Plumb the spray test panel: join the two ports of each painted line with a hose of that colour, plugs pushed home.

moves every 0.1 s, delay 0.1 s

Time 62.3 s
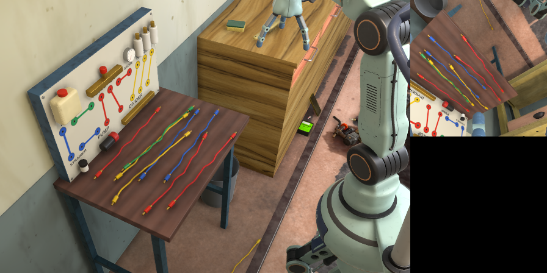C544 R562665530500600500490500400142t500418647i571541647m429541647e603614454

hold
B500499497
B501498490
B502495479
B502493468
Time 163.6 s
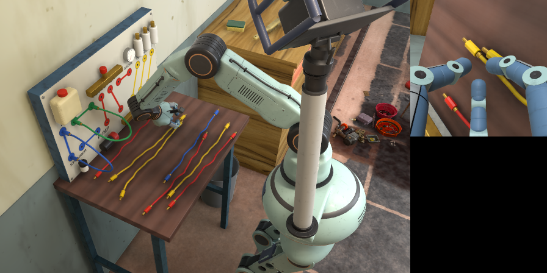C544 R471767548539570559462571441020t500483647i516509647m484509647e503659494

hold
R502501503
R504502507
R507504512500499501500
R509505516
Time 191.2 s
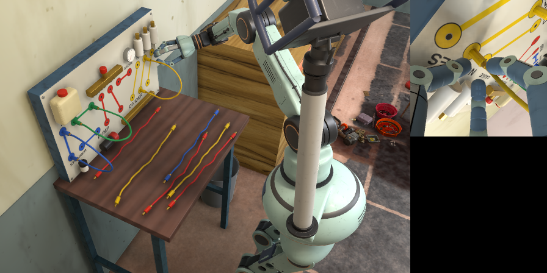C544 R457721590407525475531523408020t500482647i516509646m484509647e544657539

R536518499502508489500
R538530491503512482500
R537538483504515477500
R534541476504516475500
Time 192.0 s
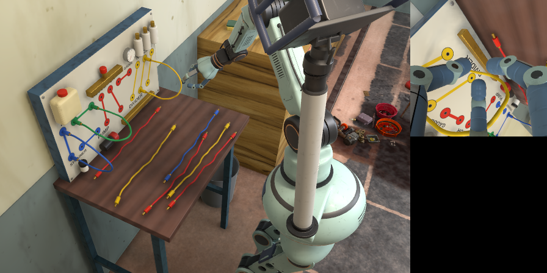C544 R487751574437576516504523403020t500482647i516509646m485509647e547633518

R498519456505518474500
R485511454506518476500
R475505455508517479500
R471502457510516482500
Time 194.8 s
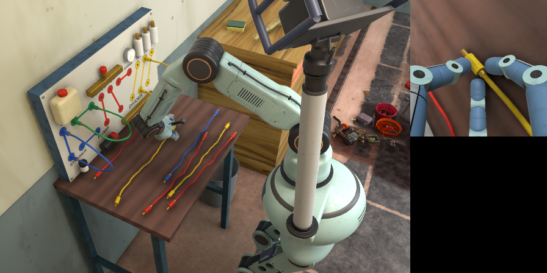C544 R468774539524571567475571434018t500482647i515507645m485506646e501659488

R500503501m499503501
Ri500503502m499504501
Ri500504502
Rt500503500i492498500m508498500
Ri489499498m510498498
Rt500502500i488500497
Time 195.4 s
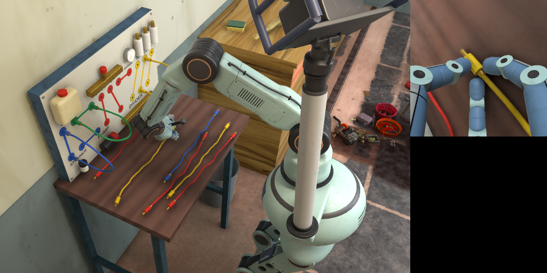C544 R468775539524571566475571434009t500484647i510504645m490504646e501659488

Ri486500495m507499498
Ri485500494m507499498
Rm508499498
Rt500501499i488501494
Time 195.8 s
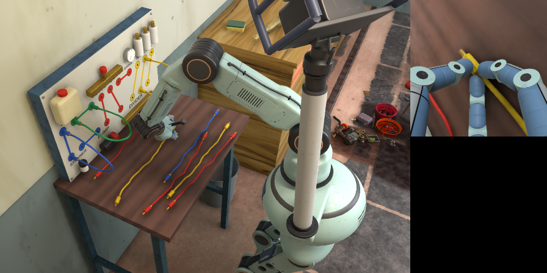C544 R468775539524571566475571434007t500484647i507503646m490503646e501659488

hold
hold
hold
R500498500
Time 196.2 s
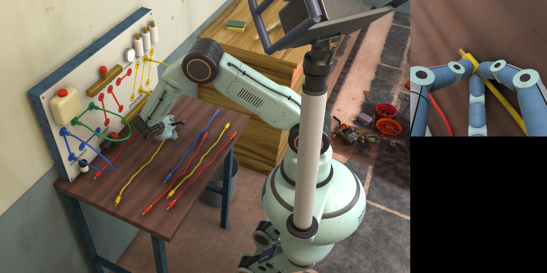C544 R468775539524571567475571434006t500485646i507504645m490503646e501659488

R500495500
R500488500t500500501
R503481503498498500500i487500493m508498497
R514478514493490502500i486500493m509497497
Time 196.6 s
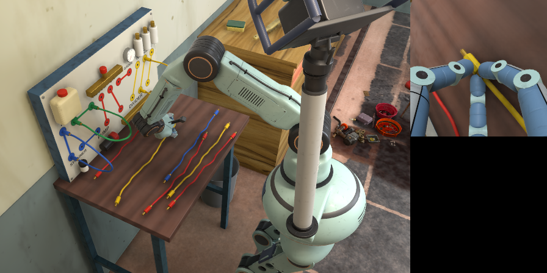C544 R469770540524571566476570433007t500485647i507505646m491504646e503655488

R525480526487482505500
R532485533484477506500
R533491536483474507500i485500493
R529494536484473508500
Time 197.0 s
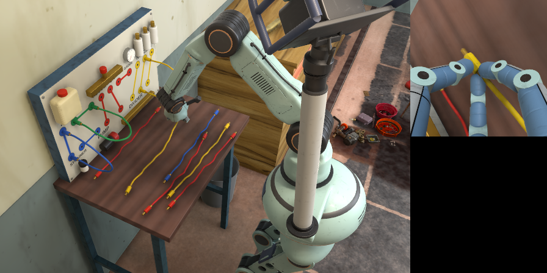C544 R481764555494587549500549413006t500485647i507505646m491504647e522638498

R523495536487473510500
R513495537491473512500
R504496536494474514500
R497497533497476515500
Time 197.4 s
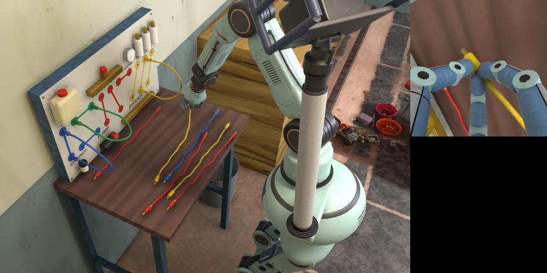C544 R485763568466589531524540412006t500485647i507505646m491504647e536634511

R491497530499478515500
R485495526501478516500
R480493521503478517500
R472489515504480518500
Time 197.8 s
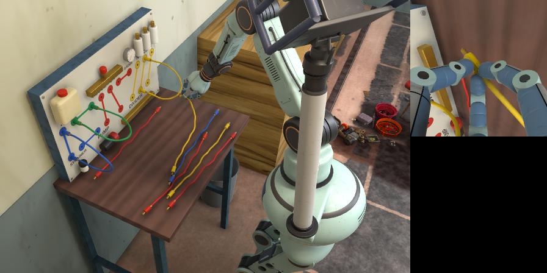C544 R479760578439578516542548423006t500485647i507505646m491504647e540641523

R464485509503481518500
R459484503503483516500
R459486502503487513500
R466491504501493507500
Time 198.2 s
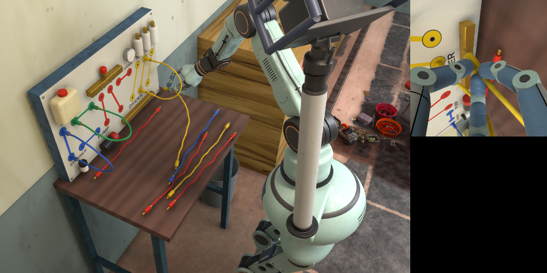C544 R462753580421561501547562437006t500485647i507505646m491504647e538649529

R476497507
R485500507
R492501505
R496500502
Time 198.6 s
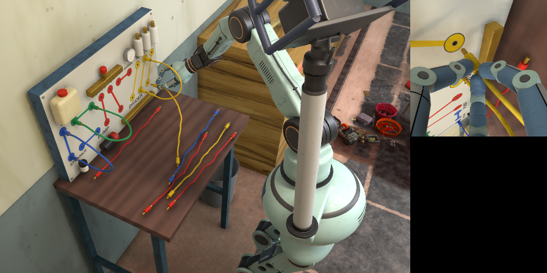C544 R455753583420560500547562437006t500485647i507505646m491504647e535653531

hold
R500500500
hold
R500500500
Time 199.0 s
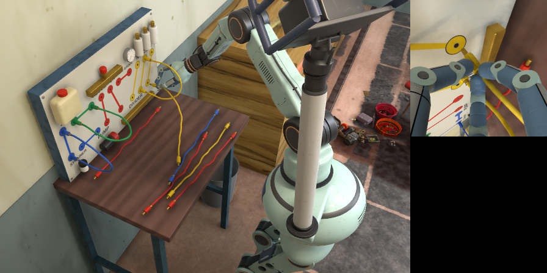C544 R454753583420560500547562437006t500485647i507505646m491504647e535653531

hold
R499499500
R498498501
R496497502
R494498503
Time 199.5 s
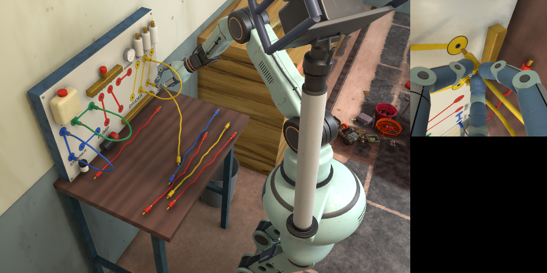C544 R453752583420560500547562437006t500485647i507505646m491504647e535653531

R494499503
R495500503
R496500502
R497501501
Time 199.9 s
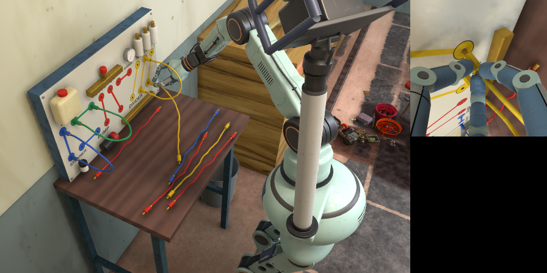C544 R451752584420560500547562437007t500485647i507505646m491504647e534654531

R497500501
R498500501
hold
Rm510497497
hold
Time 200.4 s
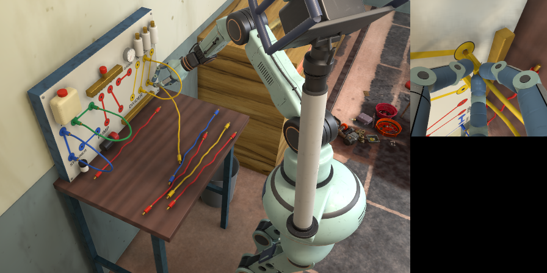C544 R451752585420560500547562437007t500485647i507506646m491505647e534654531

R498501501
R497501503
R495501504
R494500505
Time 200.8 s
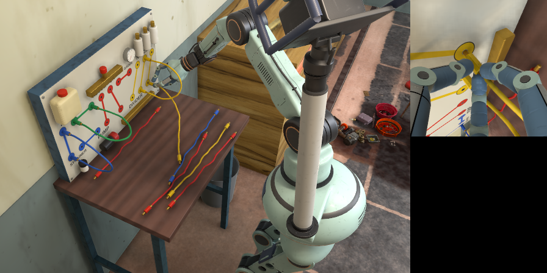C544 R451752585420560500547562437008t500485647i507507647m491506648e533655531

R493500505
R493499505i485498492
R491499505m509493496
R490499506
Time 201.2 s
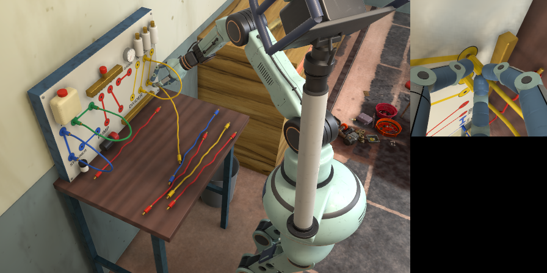C544 R449751586420560499547562437012t500485647i507511647m491510649e533656532

R490500506501501501500i485495492m510492495
R490500506
hold
hold
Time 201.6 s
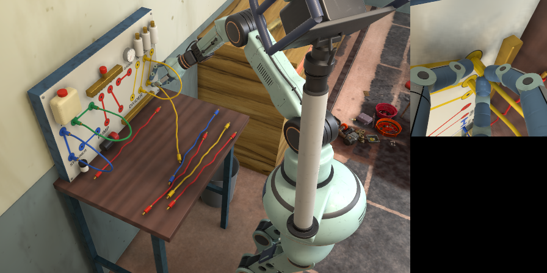C544 R448751587420560500547563438014t500485647i506513647m491513649e533657532

hold
hold
Ri499493497m502493497
R494501502t500497500i509498499m493496497
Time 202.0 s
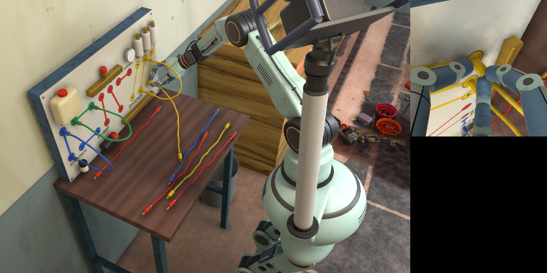C544 R448751587420560500547563438015t500485647i506513647m491513649e533657532

R496501502i511497498m492495496
R499501501i510497499m493496497
R504500499i508495500m496498499
R506497498t500499500i501498501m500500501
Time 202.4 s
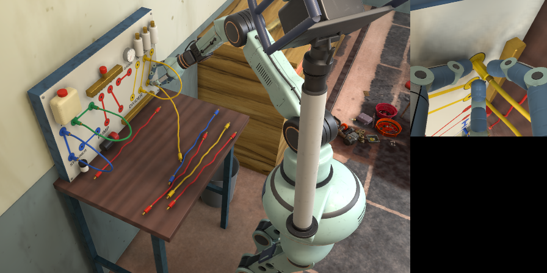C544 R447751587420559500546563438021t500483647i516510645m483508645e533656532

R507495499i498499501
R508495500
R509493500
R511491500
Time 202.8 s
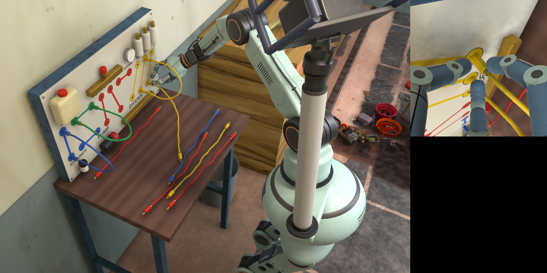C544 R451749587419559501546563437020t500482647i516509647m484508646e535653531

R516490498
R522490497500498500500
R532492494503492500500m501501501
R540495490506485500500
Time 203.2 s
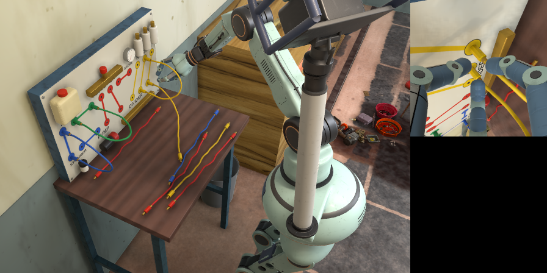C544 R461744586419559498549564441020t500482647i516508646m484509646e540648530

R544498483508478501500
R544500477509473501500
R541502474509472501500
R537502472509472501500
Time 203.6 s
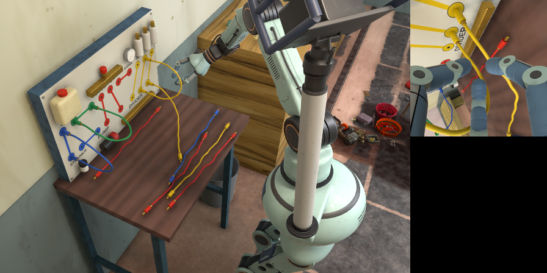C544 R478744578422559480562571466020t500482647i516508646m485509647e548646532

R532502471509471502500
R526501469509471502500
R515500468509471502500
R505499465509471502500
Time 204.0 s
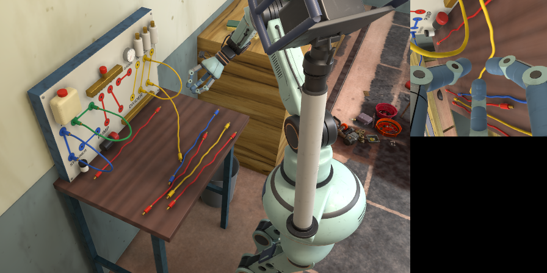C544 R491744563435561456565575508020t500482647i516508646m485509647e550644532

R497499463508471501500
R493500462508471501500
R490501462508471502500
R488503463508472502500
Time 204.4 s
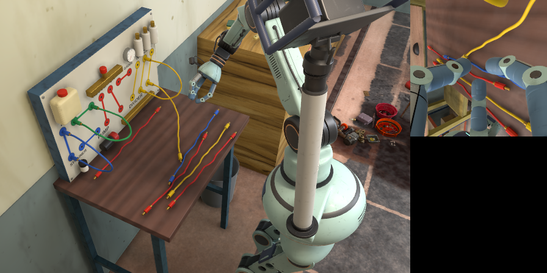C544 R490744548452566442554574539020t500482647i516508646m485509647e544642527

R485506463508472501500
R483509464508472501500
R482511465507472501500
R482514465507472501500
